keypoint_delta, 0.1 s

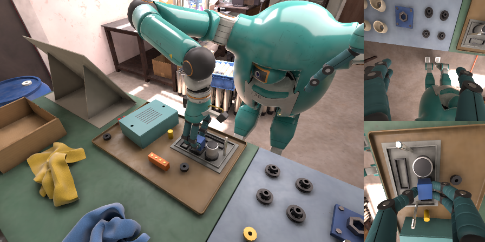R 30 419 419, 0 100 1, -59 0 -81, 21, tips 0 -18 144, 12 20 146, -12 20 146. L 342 236 352, 0 100 0, -85 0 52, 126, tips 0 75 145, 12 -74 147, -12 -74 147. Base. Camera 477, -3 64 77, 100 5 0

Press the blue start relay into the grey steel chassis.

R500504500491500488508500512t500533481i500473488m500471487 L500500500 B500500500
